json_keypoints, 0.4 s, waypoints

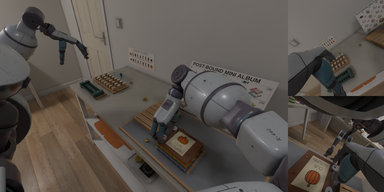R 603 -106 880, -3 1 -100, -100 1 3, 34, tips 22 31 153, 34 85 154, 9 85 154. L 491 527 1083, 0 0 -100, -100 0 0, 119, tips 21 14 152, 30 -130 154, 6 -130 154. Base. Camera 279 -374 1353, 53 64 -55, 76 -65 -3
{"right": {"points": [606.2, -107.9, 1000.4, 629.7, -106.7, 879.7, 576.1, -106.1, 881.2], "thumb": [21.5, 31.2, 153.3], "index": [34.0, 85.3, 154.5], "middle": [9.4, 85.2, 154.4]}, "left": {"points": [490.9, 527.4, 1203.2, 421.3, 527.5, 1083.3, 560.3, 527.5, 1083.2], "thumb": [21.4, 13.5, 151.9], "index": [29.9, -129.6, 153.6], "middle": [5.8, -130.1, 154.5]}, "base": [0.0, 0.0, 0.000]}

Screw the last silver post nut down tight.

{"right": {"points": [605.4, -107.0, 997.4, 628.5, -107.1, 876.7, 576.0, -107.6, 878.1], "thumb": [21.5, 32.2, 153.3], "index": [34.0, 85.2, 154.5], "middle": [9.4, 84.2, 154.3]}, "left": {"points": [490.2, 526.6, 1203.2, 420.8, 526.7, 1083.1, 559.8, 526.6, 1083.3]}}
